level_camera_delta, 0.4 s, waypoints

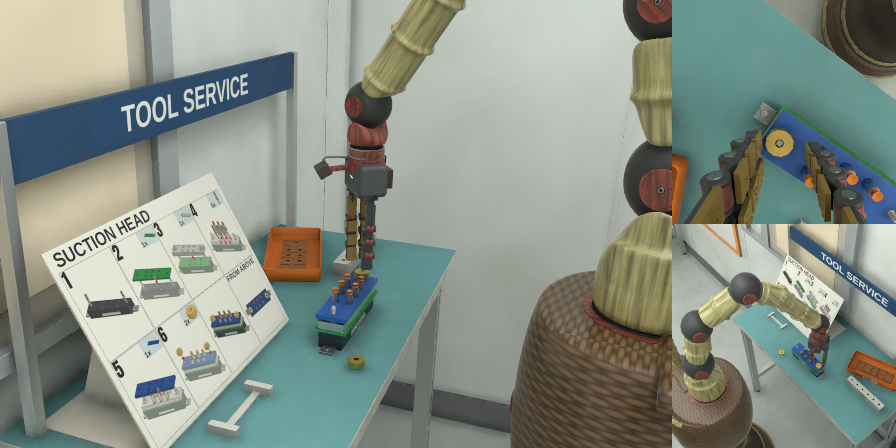R 61 492 1216, 0 100 0, 30 0 -95, 38. Base. Camera 605, 1 34 94, 100 -3 0

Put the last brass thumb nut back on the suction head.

R495489424499420500500 B500500500
